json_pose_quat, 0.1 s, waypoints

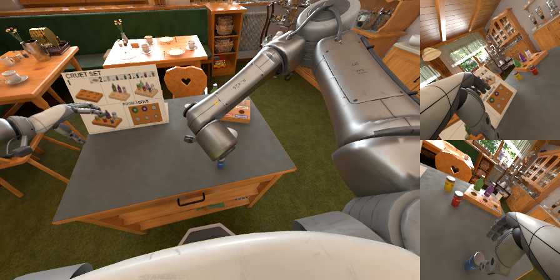R 429 -111 924, 3 -2 -100, 83 -56 4, 53, tips 13 16 134, 25 85 135, 7 86 135, -11 87 132. L 554 361 1004, 35 -24 -90, -75 51 -43, 104, tips 9 10 133, 25 -113 134, 6 -113 135, -11 -113 131. Base. Camera 129 -10 1383, 61 -11 -79, -17 -99 0
{"right": {"position": [0.429, -0.111, 0.924], "rotation": [0.015, 0.882, 0.471, 0.012], "gripper": 0.053, "thumb": [0.013, 0.016, 0.134], "index": [0.025, 0.085, 0.135], "middle": [0.007, 0.086, 0.135], "ring": [-0.011, 0.087, 0.132]}, "left": {"position": [0.554, 0.361, 1.004], "rotation": [0.102, -0.457, 0.862, -0.193], "gripper": 0.104, "thumb": [0.009, 0.010, 0.133], "index": [0.025, -0.113, 0.134], "middle": [0.006, -0.113, 0.135], "ring": [-0.011, -0.113, 0.131]}, "base": [0.000, 0.000, 0.000]}

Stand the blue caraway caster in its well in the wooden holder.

{"right": {"position": [0.415, -0.108, 0.896], "rotation": [0.014, 0.883, 0.469, 0.007], "thumb": [0.012, 0.016, 0.134]}, "left": {"position": [0.555, 0.360, 1.004], "rotation": [0.102, -0.459, 0.861, -0.194], "thumb": [0.009, 0.011, 0.133], "index": [0.025, -0.114, 0.134], "ring": [-0.011, -0.114, 0.131]}}
